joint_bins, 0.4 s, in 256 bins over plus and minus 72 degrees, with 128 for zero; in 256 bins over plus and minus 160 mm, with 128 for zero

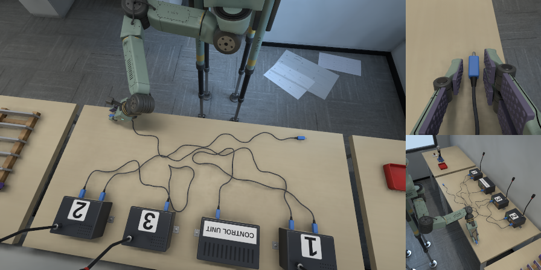R joints 98 100 -104 117 -134 96 117, 532 -475 779, -7 -77 -63, -100 9 0, 26. Torso joints 567. Base. Camera 867 -8 1495, -37 -7 -93, -13 99 -2

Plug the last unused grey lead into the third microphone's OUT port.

128 128 128 128 128 128 128 0 128 128 128 128
